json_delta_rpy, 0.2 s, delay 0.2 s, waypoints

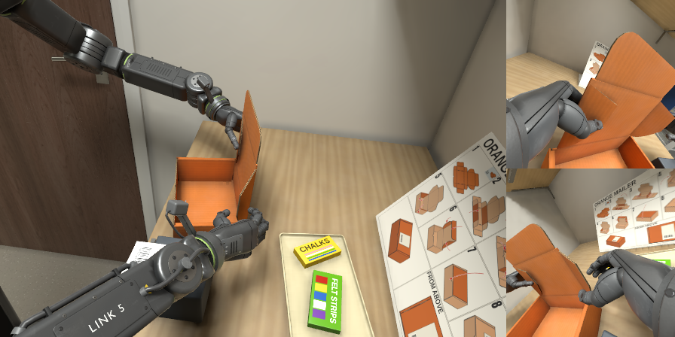R 496 -117 991, 14 92 -37, 99 -15 0, 33, tips 13 21 104, 18 65 105, 3 69 105, -10 70 102, -22 69 93. L 552 95 993, -8 -92 -37, -100 8 0, 3, tips 13 -22 104, 18 -38 104, 4 -37 104, -10 -38 100, -23 -43 91. Base. Camera 394 -565 1442, 21 77 -60, 97 -21 7

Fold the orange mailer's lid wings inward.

{"right": {"position": {"x": 52.1, "y": 3.9, "z": 0.0}, "rotation": {"roll": 0.0, "pitch": 0.1, "yaw": 1.2}, "grip": 0.62, "thumb": {"thumb_x": -1.3, "thumb_y": -13.8, "thumb_z": 0.9}, "index": {"index_x": 0.0, "index_y": 5.6, "index_z": 0.3}, "middle": {"middle_x": 0.0, "middle_y": 1.5, "middle_z": 0.4}, "ring": {"ring_x": 0.0, "ring_y": 0.4, "ring_z": 0.0}, "little": {"little_x": -1.1, "little_y": 4.2, "little_z": -1.4}}, "left": {"position": {"x": 5.4, "y": 15.2, "z": 0.0}, "rotation": {"roll": 0.2, "pitch": 0.1, "yaw": 0.3}, "grip": 0.01, "thumb": {"thumb_x": 0.9, "thumb_y": -29.9, "thumb_z": -12.9}, "index": {"index_x": -2.3, "index_y": 15.0, "index_z": -8.1}, "middle": {"middle_x": 2.0, "middle_y": 15.5, "middle_z": -11.7}, "ring": {"ring_x": 0.3, "ring_y": 1.3, "ring_z": -0.7}, "little": {"little_x": -0.1, "little_y": -0.1, "little_z": 0.1}}, "base": {"forward": 0.1, "left": 0.0, "turn_left": 0.0}}
